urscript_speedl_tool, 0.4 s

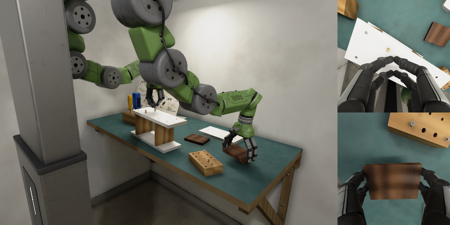R 315 444 886, -8 99 7, -61 -10 79, 113, tips 18 -66 148, 18 63 147, -18 63 148, -18 -66 147. L -74 294 1166, 0 100 0, 93 0 -36, 0, tips 18 6 145, 18 -7 146, -18 -7 146, -18 6 145. Base. Camera 503, 0 28 96, 100 0 0

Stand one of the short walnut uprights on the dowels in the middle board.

speedl(in_tool([0.067, 0.137, -0.074, -0.83, 0.33, 0.86]), a=5) # right
rq_move(56) # right
set_thumb([0.000, 0.000, 0.000]) # right
set_index([0.000, 0.000, 0.000]) # right
set_middle([0.000, 0.000, 0.000]) # right
set_ring([0.000, 0.000, 0.000]) # right
speedl(in_tool([0.000, 0.000, 0.000, 0.00, 0.00, 0.00]), a=5) # left
rq_move(255) # left
set_thumb([0.000, 0.000, 0.000]) # left
set_index([0.000, 0.000, 0.000]) # left
set_middle([0.000, 0.000, 0.000]) # left
set_ring([0.000, 0.000, 0.000]) # left
set_base([0.000, 0.000, 0.000])
